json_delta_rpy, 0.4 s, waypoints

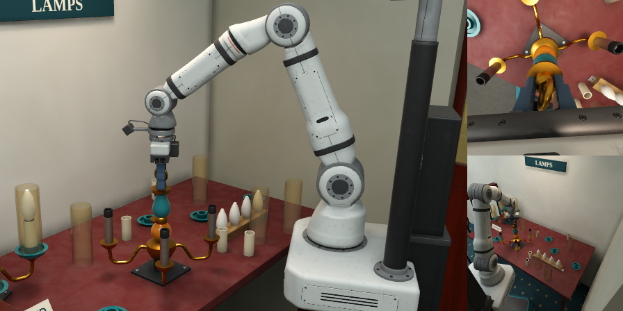R 525 -5 267, 0 0 -100, 21 -98 0, 27. Camera 92 1384 809, 16 -94 -30, -98 -18 4

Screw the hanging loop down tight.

{"arm": {"position": {"x": 1.3, "y": 1.9, "z": -0.2}, "rotation": {"roll": 0.0, "pitch": 0.0, "yaw": 3.4}, "grip": 0.49}}
